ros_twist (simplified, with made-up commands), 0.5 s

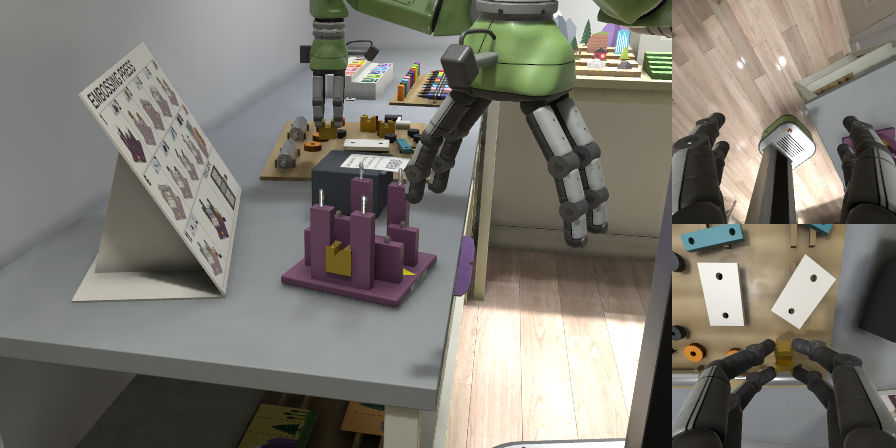R 493 -360 896, 0 0 -100, 9 100 0, 17, tips 18 -16 146, 18 16 147, -18 17 147, -18 -17 147. L 384 456 1019, 0 0 -100, 72 -70 0, 126, tips 18 74 147, 18 -74 147, -18 -74 147, -18 74 147. Base. Camera 548 1036 1229, -5 -93 -36, -100 5 0

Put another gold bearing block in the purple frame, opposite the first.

right_twist: {linear: {x: -0.024, y: 0.200, z: 0.108}, angular: {x: 0.01, y: 0.01, z: -0.18}}
right_gripper: {position: 0.002}
right_thumb: {thumb_x: 0.000, thumb_y: 0.000, thumb_z: 0.000}
right_index: {index_x: 0.000, index_y: 0.000, index_z: 0.000}
right_middle: {middle_x: 0.000, middle_y: 0.000, middle_z: 0.000}
right_ring: {ring_x: 0.000, ring_y: 0.000, ring_z: 0.000}
left_twist: {linear: {x: 0.000, y: 0.001, z: 0.000}, angular: {x: 0.00, y: 0.00, z: 0.00}}
left_gripper: {position: 0.126}
left_thumb: {thumb_x: 0.000, thumb_y: 0.000, thumb_z: 0.000}
left_index: {index_x: 0.000, index_y: 0.000, index_z: 0.000}
left_middle: {middle_x: 0.000, middle_y: 0.000, middle_z: 0.000}
left_ring: {ring_x: 0.000, ring_y: 0.000, ring_z: 0.000}
cmd_vel: {linear: {x: 0.000, y: 0.000}, angular: {z: 0.000}}
